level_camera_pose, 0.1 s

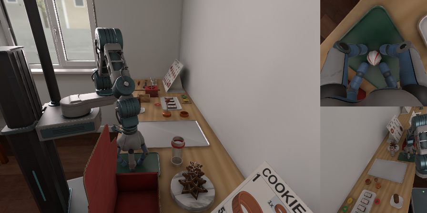R -112 518 545, 0 100 0, 98 0 18, 45, tips 0 -32 158, 32 0 158, 0 32 158, -32 0 158. Base. Camera 540, 1 42 91, 100 -2 0
R472629386500600500598500518045t500500500i500500500m500500500r500500500 B500500500

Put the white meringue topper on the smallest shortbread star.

R472629386500600500598500518035t500507500i493500500m500493500r506500500
